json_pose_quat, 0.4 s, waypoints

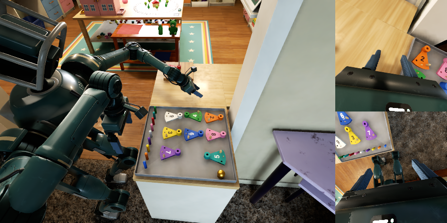R 332 -120 318, 0 0 -100, 0 -100 0, 110. L 604 365 89, 68 18 -71, 25 -97 -1, 56. Base. Camera 527 -451 801, -9 67 -74, 99 9 -4
{"right": {"position": [0.332, -0.120, 0.318], "rotation": [0.000, -1.000, 0.000, 0.000], "gripper": 0.110}, "left": {"position": [0.604, 0.365, 0.089], "rotation": [0.052, -0.918, -0.117, -0.375], "gripper": 0.056}, "base": [0.000, 0.000, 0.000]}

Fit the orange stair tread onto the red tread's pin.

{"left": {"position": [0.682, 0.236, 0.076], "rotation": [0.002, -0.926, 0.001, -0.378], "gripper": 0.061}}
